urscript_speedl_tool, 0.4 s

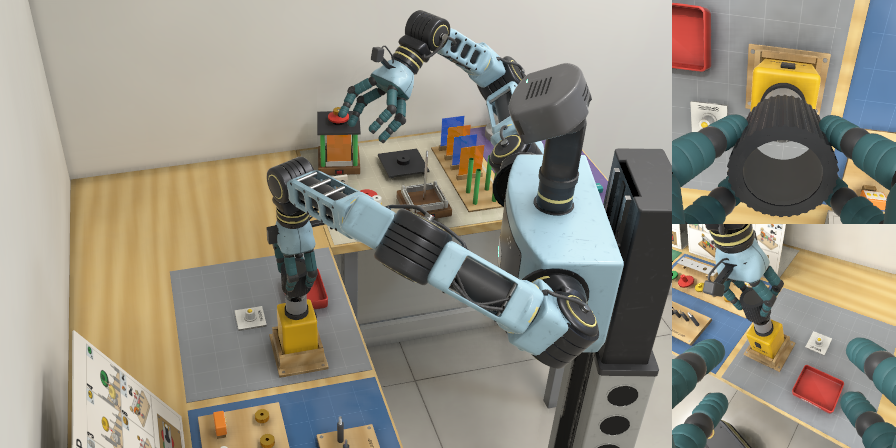R 47 885 1481, -57 62 -54, -66 6 75, 69, tips 19 -42 131, 19 44 132, -19 44 132, -19 -44 132. L -86 1087 1271, -1 100 4, 33 4 -94, 39, tips 19 27 130, 19 -28 131, -19 -26 130, -19 25 131. Base. Camera 1302, -1 61 80, 100 1 0

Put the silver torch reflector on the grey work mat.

speedl(in_tool([0.004, -0.045, 0.248, 0.19, 0.04, -0.20]), a=5) # right
rq_move(142) # right
set_thumb([0.000, 0.012, -0.003]) # right
set_index([0.000, -0.027, -0.002]) # right
set_middle([0.000, -0.027, -0.002]) # right
set_ring([0.000, 0.027, -0.002]) # right
speedl(in_tool([-0.034, 0.083, -0.048, 0.73, 0.03, 0.26]), a=5) # left
rq_move(201) # left
set_thumb([-0.001, -0.013, -0.005]) # left
set_index([0.003, 0.018, -0.010]) # left
set_middle([0.003, 0.018, -0.010]) # left
set_ring([0.000, -0.018, -0.010]) # left
set_base([0.000, 0.000, 0.000])
